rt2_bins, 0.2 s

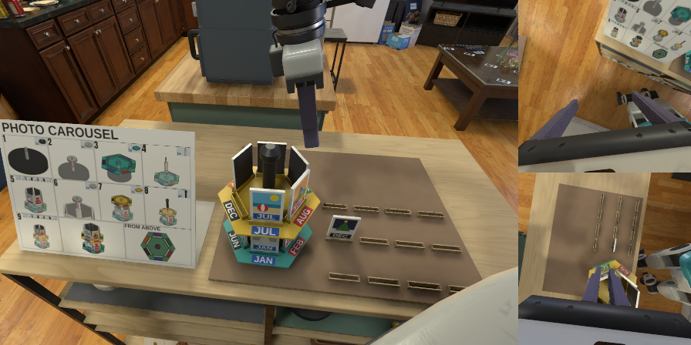R 438 -283 1082, -11 -19 -98, -85 53 -1, 18. L 403 362 1175, 0 0 -100, 0 -100 0, 128. Base. Head -26 44. Camera 144 -36 1350, 65 -32 -69, -44 -90 0

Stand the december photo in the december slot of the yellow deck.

0 103 108 114 139 121 128 213 128 128 128 128 128 128 0 128 128 128 128 128
